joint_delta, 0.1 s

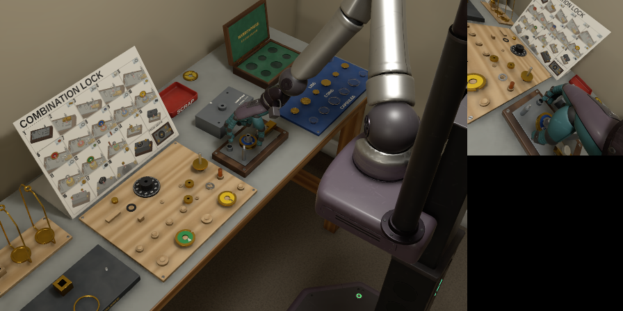R joints 54 58 38 118 -30 -7 -26, 476 -46 64, -3 11 -99, 93 38 1, 67, tips 15 6 125, 24 88 126, 6 88 125, -10 40 66, -22 39 59. Torso joints 792. Base. Camera -230 985 1272, 41 -57 -71, -81 -59 0

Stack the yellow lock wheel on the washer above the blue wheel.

R328413407584668371517495t500503500i499499500m500499500r500500500l500500500 B500500500
